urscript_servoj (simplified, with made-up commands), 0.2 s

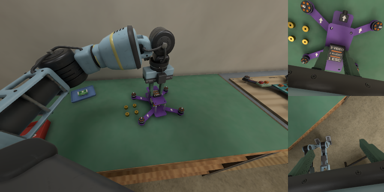R joints 27 122 29 122 128 -90 42, 365 -339 206, 0 0 -100, 0 -100 0, 110. L joints 126 21 -81 86 -86 101 -79, 550 83 92, 0 -1 -100, 58 -82 1, 34. Torso joints 329. Base. Head 19 44. Camera 217 27 384, 68 24 -69, 33 -95 0
right: servoj([0.4700, 2.1286, 0.5053, 2.1311, 2.2390, -1.5673, 0.7311])
right: rq_move(0)
left: servoj([2.2078, 0.3747, -1.4070, 1.5001, -1.5078, 1.7580, -1.3871])
left: rq_move(176)
set_torso([0.329])
set_base([0.000, 0.000, 0.0000])
set_head([0.3317, 0.7606])

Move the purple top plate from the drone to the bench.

right: servoj([0.4690, 2.1306, 0.5064, 2.1312, 2.2401, -1.5663, 0.7320])
left: servoj([2.2170, 0.4467, -1.3924, 1.5232, -1.4963, 1.7808, -1.4318])
left: rq_move(182)
set_base([0.000, 0.000, 0.0001])
